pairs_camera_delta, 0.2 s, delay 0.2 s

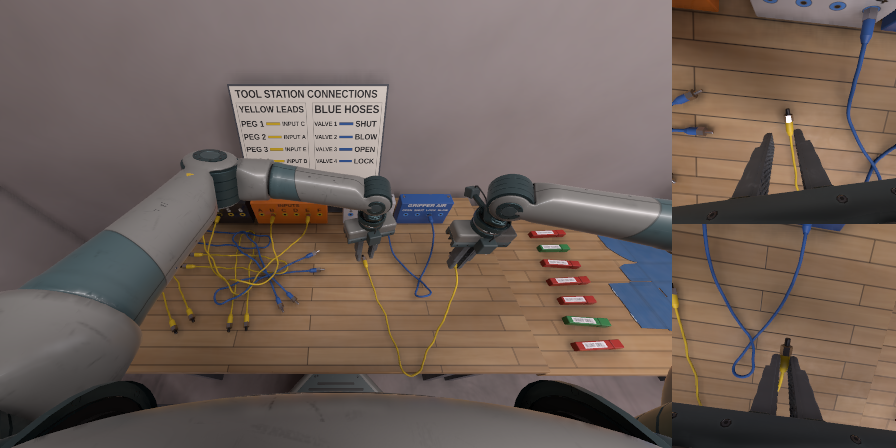R 331 109 648, 0 61 79, 100 0 0, 12. L 88 96 724, 0 62 79, 97 -19 15, 29. Base. Head 0 52. Camera 702, 0 -61 -79

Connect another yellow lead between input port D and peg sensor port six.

R: position x=+1 y=+0 z=+0 rotation rx=+0.0 ry=-0.1 rz=+0.0 grip=-12 | L: position x=+12 y=+35 z=+43 rotation rx=+0.0 ry=+1.0 rz=+1.3 | base forward=+0 left=+0 turn_left=+0.0
